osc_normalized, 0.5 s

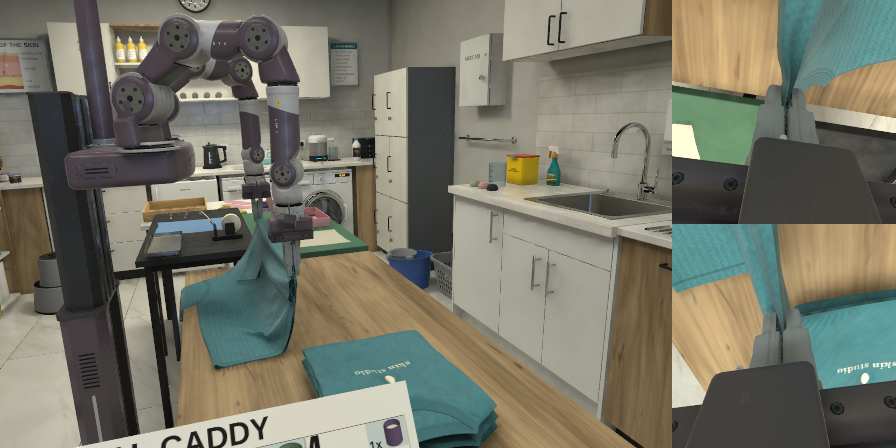R 346 -302 1008, 0 0 -100, 100 1 0, 6. L 343 319 1006, 1 0 -100, -100 -1 -1, 6. Base. Camera 169 -1315 1346, 26 94 -22, 96 -28 -4

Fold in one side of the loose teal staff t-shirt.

[0.214, 0.000, -0.171, 0.004, 0.004, 0.002, 0.85, 0.215, -0.001, -0.170, 0.000, 0.000, 0.000, 0.87, 0.000, 0.000, 0.000]
